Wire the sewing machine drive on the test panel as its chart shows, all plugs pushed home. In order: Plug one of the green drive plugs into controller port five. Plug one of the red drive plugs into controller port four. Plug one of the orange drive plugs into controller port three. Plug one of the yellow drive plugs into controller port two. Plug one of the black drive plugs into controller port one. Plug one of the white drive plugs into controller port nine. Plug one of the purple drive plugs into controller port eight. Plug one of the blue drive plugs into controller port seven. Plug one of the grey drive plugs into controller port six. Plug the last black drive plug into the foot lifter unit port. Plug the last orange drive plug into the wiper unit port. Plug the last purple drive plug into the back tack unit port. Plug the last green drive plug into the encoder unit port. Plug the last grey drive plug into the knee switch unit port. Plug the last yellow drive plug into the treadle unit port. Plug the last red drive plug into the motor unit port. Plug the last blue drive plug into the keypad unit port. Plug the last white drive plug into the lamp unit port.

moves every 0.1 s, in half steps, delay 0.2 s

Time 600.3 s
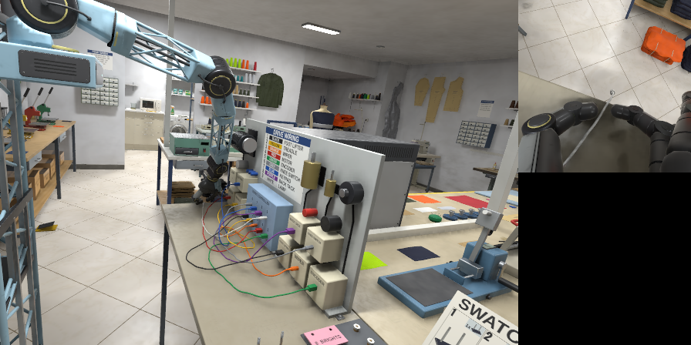C514 R441644624475587543575490565019t500477658i530625657m500520660r470625657e460490527

hold
Rt500503500m500497500
Rt500505500m500495500
hold
Rt500504500m500495500
Rt500503500m500495500
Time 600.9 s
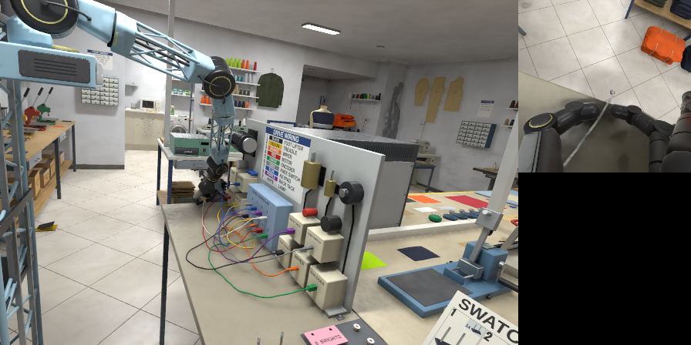C514 R441644624475587543575489565014t500480658i530625657m500517660r470625657e460490527

Rt500503500m500495500
Rt500503500m500495500
Rt500504500m500495500
Rt500504500m500495500
